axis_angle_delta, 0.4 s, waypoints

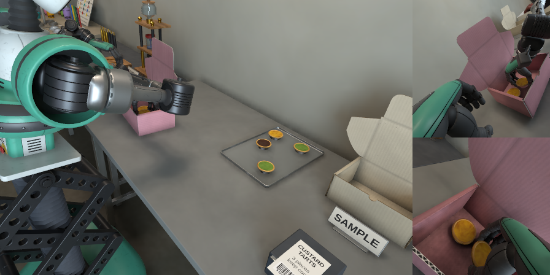R 441 96 32, -1 1 -100, 100 -7 -1, 44, tips 15 15 125, 21 71 125, 4 76 126, -13 73 121, -28 90 109. L 430 304 170, 12 -28 -95, -67 68 -29, 40, tips 14 -19 124, 21 -74 125, 4 -74 125, -13 -75 121, -28 -76 109. Base. Camera -153 -807 594, 62 56 -54, 70 -72 5

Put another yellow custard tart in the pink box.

right position: 0.0 -0.1 -1.1; rotation: 0.89 -0.45 -0.06 0.1; gripper: 2.8; thumb: 0.0 0.5 0.0; index: 0.0 -0.2 0.0; middle: 0.0 -0.2 0.0; ring: 0.0 -0.1 0.0; little: 0.0 0.0 0.0
left position: 0.0 0.0 0.0; thumb: 0.0 0.0 0.0; index: 0.0 0.0 -0.1; middle: 0.0 0.0 -0.1; ring: 0.0 0.0 0.0; little: 0.0 0.0 0.0
base: 0.0 0.0 0.0
